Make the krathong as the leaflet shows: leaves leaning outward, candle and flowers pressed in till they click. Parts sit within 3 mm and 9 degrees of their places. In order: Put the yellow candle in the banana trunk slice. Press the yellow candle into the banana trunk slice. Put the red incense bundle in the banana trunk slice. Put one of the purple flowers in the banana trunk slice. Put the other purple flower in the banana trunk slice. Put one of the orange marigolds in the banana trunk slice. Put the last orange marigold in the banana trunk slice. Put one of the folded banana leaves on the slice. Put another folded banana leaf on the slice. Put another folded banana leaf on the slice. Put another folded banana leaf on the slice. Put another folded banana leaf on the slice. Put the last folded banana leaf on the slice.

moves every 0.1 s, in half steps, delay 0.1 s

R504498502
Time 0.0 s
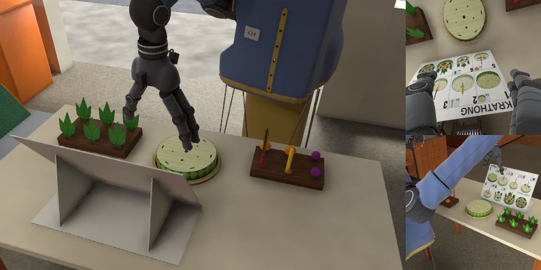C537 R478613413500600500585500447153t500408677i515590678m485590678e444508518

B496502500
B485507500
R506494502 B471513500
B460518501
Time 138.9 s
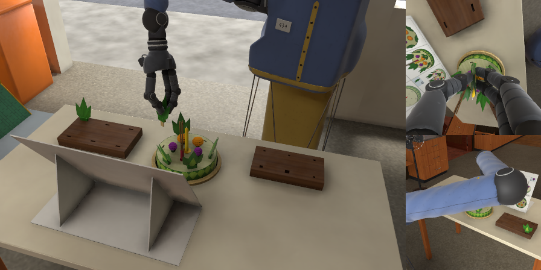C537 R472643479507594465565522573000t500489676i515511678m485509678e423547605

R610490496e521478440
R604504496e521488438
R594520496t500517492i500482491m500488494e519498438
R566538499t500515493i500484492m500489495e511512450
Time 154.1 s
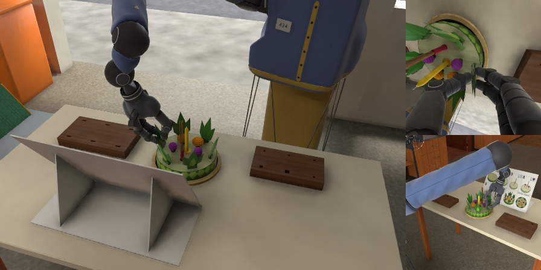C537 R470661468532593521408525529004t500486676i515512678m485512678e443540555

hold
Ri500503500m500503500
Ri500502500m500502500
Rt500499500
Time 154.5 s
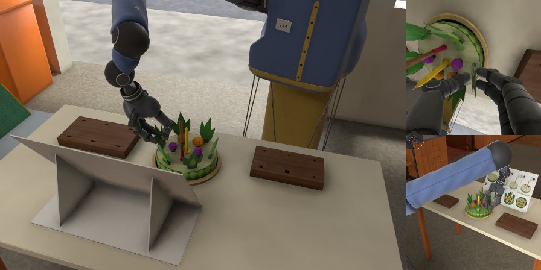C537 R470661468532593521408525529011t500483676i515516678m485516678e443540555

Rm500501500
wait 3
R498482502t500492500i500508500m500508500
R494464504t500483500i500517500m500517500
R488446504t500476500i500524500m500524500
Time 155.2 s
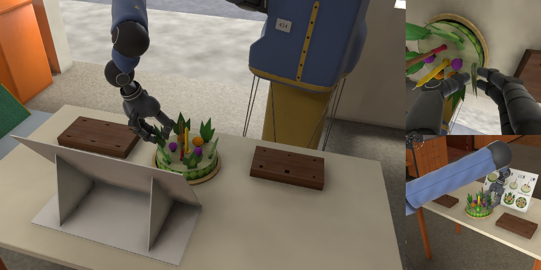C537 R469660468532593521408525529015t500480676i515518678m485518678e443540556

R486438506t500473500i500527500m500527500
R490426506498500504500m500520500
R502420508494502510500
R526416507492502516500
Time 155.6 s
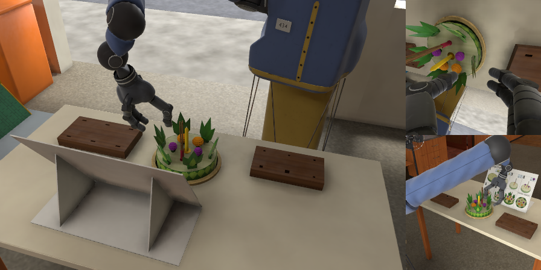C537 R466648469531593520407525528072t500452677i515546679m485546678e444532560

R548414507490502518500i500502500
R566418507488502518500
R572422506488502518500e521448528
R572422506488502520500e528444521
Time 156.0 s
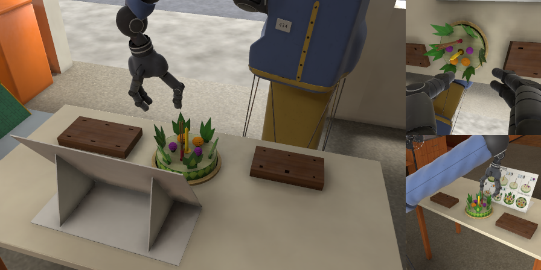C537 R474630470519598512405515529080t500448677i515550678m485550678e446521568

R572424506488502518500e530448517
R566432507490502516500
R554446505492500514500
R540460501494500508500
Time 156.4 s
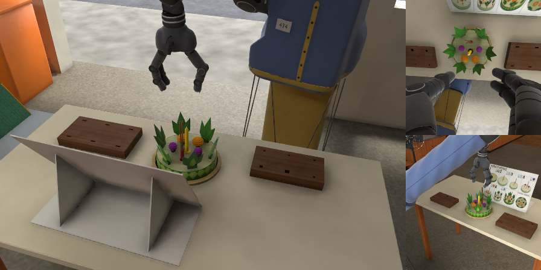C537 R488615471505600503405503530080t500448677i515550678m485550678e453509573

R528476501498500504500
R514486502
R506494502500500500500
hold
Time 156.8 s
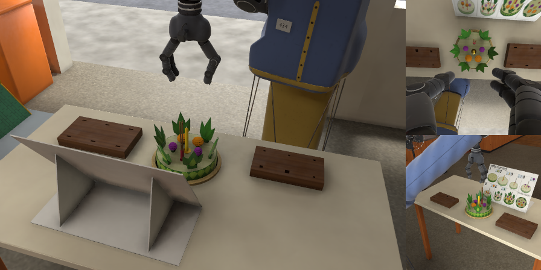C537 R494610471500600501404500529080t500448677i515550678m485550678e457504573

R504498502
hold
hold
R504498500
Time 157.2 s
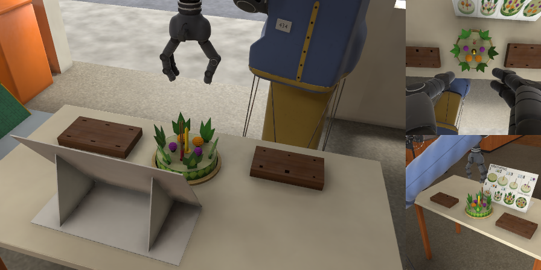C537 R494609471500600500404500529080t500448677i515550678m485550678e457505573

hold
hold
hold
hold
